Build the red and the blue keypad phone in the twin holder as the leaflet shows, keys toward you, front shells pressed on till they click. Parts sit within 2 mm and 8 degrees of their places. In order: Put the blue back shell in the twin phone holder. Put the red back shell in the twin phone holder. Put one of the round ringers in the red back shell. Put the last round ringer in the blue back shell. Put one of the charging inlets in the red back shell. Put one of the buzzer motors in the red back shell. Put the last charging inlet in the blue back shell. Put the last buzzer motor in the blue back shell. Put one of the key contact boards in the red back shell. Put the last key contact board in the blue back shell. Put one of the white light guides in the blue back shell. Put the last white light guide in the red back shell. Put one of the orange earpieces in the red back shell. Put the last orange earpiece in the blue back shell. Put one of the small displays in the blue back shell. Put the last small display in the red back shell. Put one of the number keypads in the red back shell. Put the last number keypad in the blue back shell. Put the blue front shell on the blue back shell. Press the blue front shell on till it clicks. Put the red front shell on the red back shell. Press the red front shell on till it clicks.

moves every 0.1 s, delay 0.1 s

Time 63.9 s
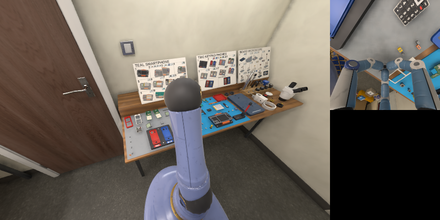C544 R537656365500600500583500556008t500487632i511506632m490506632e511542307

R492485500
R479487501
R465491503
R457496503t500503498m502498499
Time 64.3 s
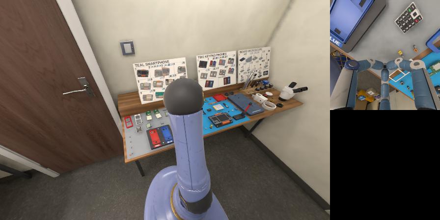C544 R530651365500600500583500556008t500487632i511506632m490506632e511540303

R454499503
R454501503
R454502503
R458505502
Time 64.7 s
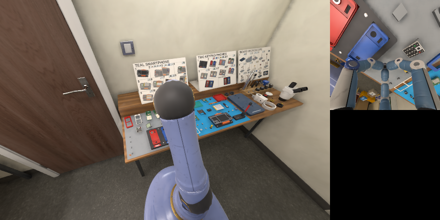C544 R511650366501600499583500556008t500488632i511506632m490506632e505541300

R463509502
R473511502501500501500
R483509501
R492505500
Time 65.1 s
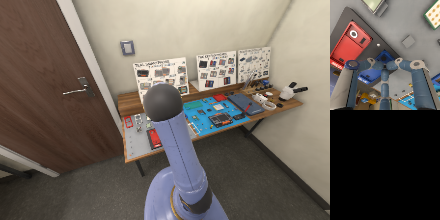C544 R498654367500600500583500556008t500488632i511506632m490506633e499543301

hold
hold
hold
R500504500
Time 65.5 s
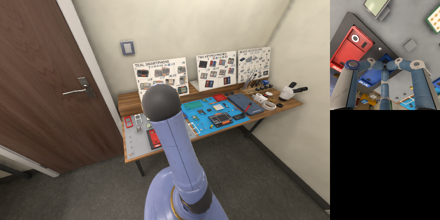C544 R496655367500600500583500556008t500488632i511506632m490506633e498544302

R501509500499500501500
R501507500
hold
R500500500
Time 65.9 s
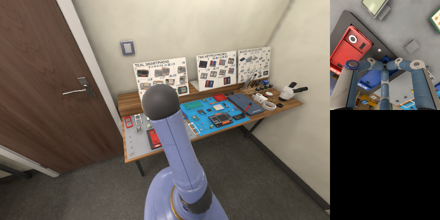C544 R496657367499600499583501556008t500488632i510506632m489506633e497544303

hold
Rt500502499i499499499m502499498
Rt500501500i499500500m501500500
Rt500499500i501500500m499500500
Rt500498500i501501500m499501500
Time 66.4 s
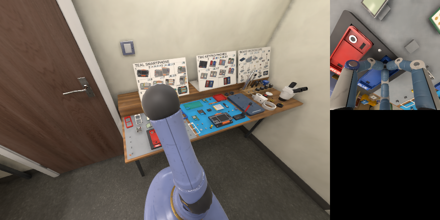C544 R496657367499600499583501556008t500488632i511506632m490506633e497545303

Rt500497500i502501500m498501500
Rt500497500i503502500m497502500
Rm498501500
Rt500498500
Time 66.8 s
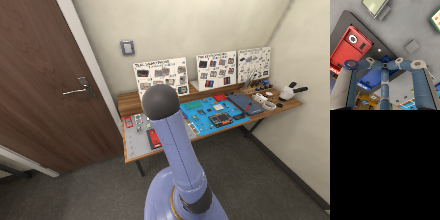C544 R496657367499600499583501556012t500485632i512507631m488507633e497545303

Rt500499500i502501501
R500496500
R500491500t500501500
R500488500501500499500m499501500
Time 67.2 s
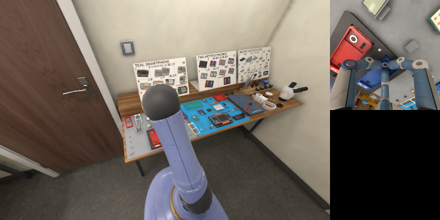C544 R496656367499600499583501556016t500484632i514508632m487508633e498544303

R500488500t500500501
R500492500
hold
hold
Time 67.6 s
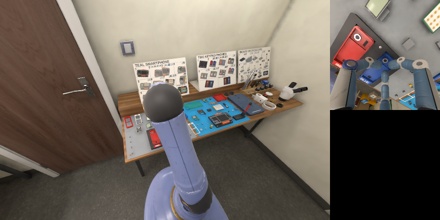C544 R496652367500600500583500556017t500484632i514509632m486508633e499543300

hold
R510497502500503500500i500499500m500499500e499500500
R521494505500506500500
R533495508500510500500
R541497510500513500500
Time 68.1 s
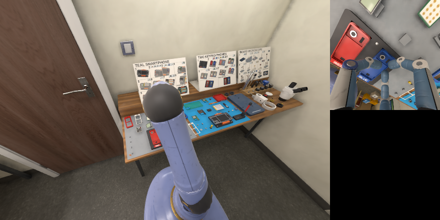C544 R500651368500600500585500552017t500484633i514508632m486508633e499543301

R545498511500514500500
R545499510500514500500
R544501510500514499500
R542503510500513499500
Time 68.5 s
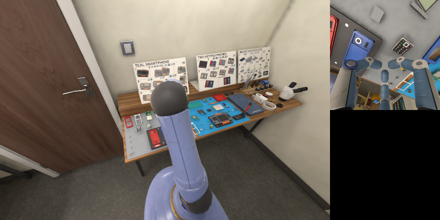C544 R518650372499600500594501534016t500484633i514508632m486508633e503544306

R532505507500510499500
R522504505500506500500
R511503502501503500500
R504501501
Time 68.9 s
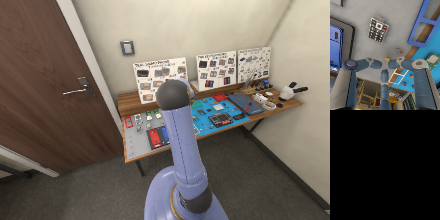C544 R532652376500600499598501520016t500484633i514508632m486508633e506546312

hold
hold
R499510500500503500500
R499520501500505500500
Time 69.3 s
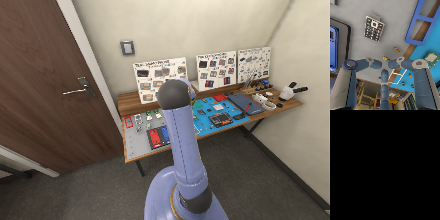C544 R533652376500600500598500519016t500484633i514508632m486508633e506546312

R499522501
R500517500500501500500
R500510500
hold
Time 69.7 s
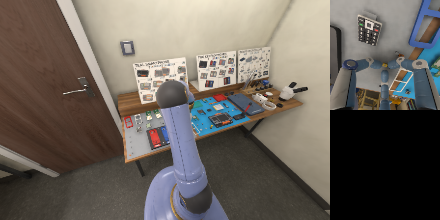C544 R533660376500600500599500514016t500484633i514508632m486508633e505550317

hold
hold
Rt500503500i498499500m503499500
Rt500505500i496498500m505498500
hold
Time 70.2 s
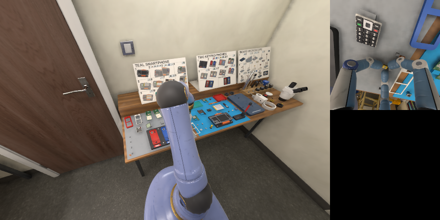C544 R533661376500600500599500515014t500485633i514507632m487507633e505550317

Rt500504500i496498500m504498500
Rt500501499i498499499m502499498
Rt500502498i497498498m504498497
hold
Rt500502499i496499498m504498498
hold
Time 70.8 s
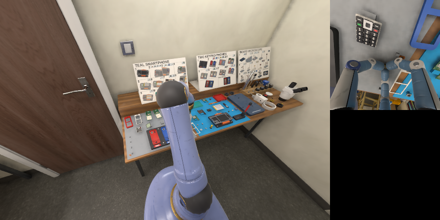C544 R533661376500600500599500515006t500489632i511505632m491505632e505550317

R500496500
R500491500
R500487500
R500486500
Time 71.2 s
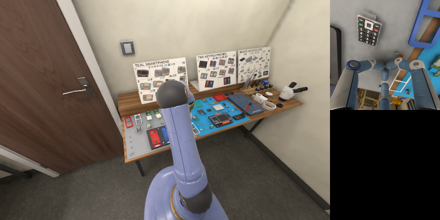C544 R533659376500600500599500514006t500490632i510506632m491505633e505549316

R500491500
hold
hold
R497490498
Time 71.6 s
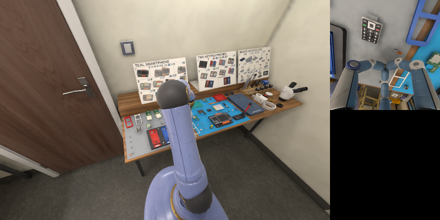C544 R533656376500600500599500515006t500490632i510506632m491505633e506548314

R491481494
R478482485500498500500
R466490476500496500500
R459496471499495500500
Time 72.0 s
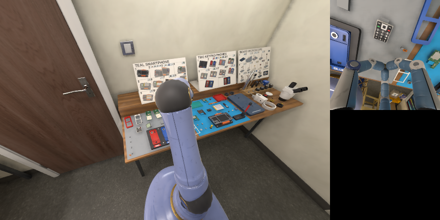C544 R527650372500600501599500516006t500490632i510506632m491505633e505544308

R457499470499495500500
R457500470500495500500e497490470
R457500470500495500500
R457500470499495500500
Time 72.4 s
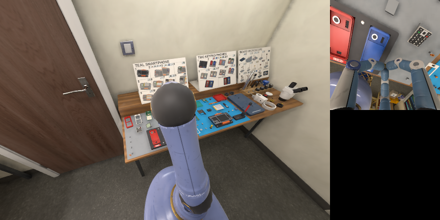C544 R509649359500600501597500524006t500490632i510506632m491505633e504539295

R457502470499495500500
R460506472499496501500
R463511474500496501500
R473512481
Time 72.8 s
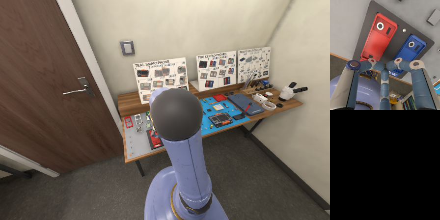C544 R491651347500600500595500530006t500490632i510506632m491505633e505536286

R482510487499498500500t500501500i496498497m505498497
R492505494
hold
R500500500500500501500
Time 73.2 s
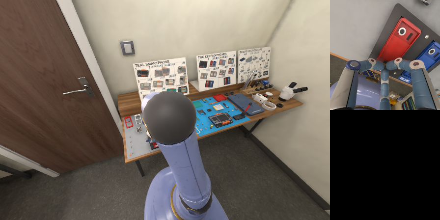C544 R485655342501600500595499533006t500489632i510505632m491505633e502537284

hold
hold
R501504500
R502508500500500501500
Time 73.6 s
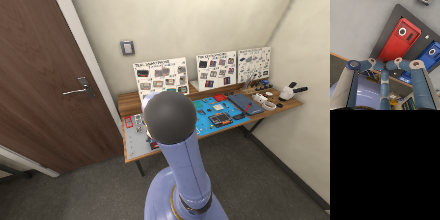C544 R485655342500600500595500532006t500489633i510505632m491505633e502537285

R502507500
hold
hold
R499500500
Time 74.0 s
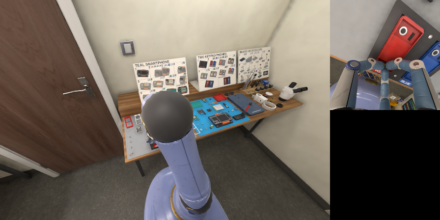C544 R485657342499600500595501533006t500489633i510505632m491505633e501538286

hold
R499500500
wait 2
Ri498499499m502500499
Rt500499500i499500500m501500500
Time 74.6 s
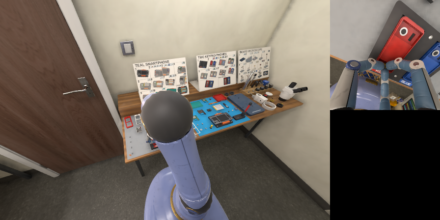C544 R485657342499600500595501532006t500489633i510505632m491505633e501538286

Ri501501500m499501500
Rt500498500i502501500m498501500
Rt500497500i503501500m497502500
Rt500497500i503502500m497502500
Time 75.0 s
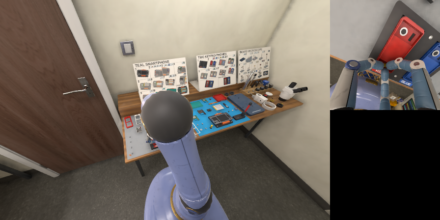C544 R485657342499600500595501532008t500488633i511506632m490506632e501538286

Rt500497500i502501500m497502500
hold
hold
hold
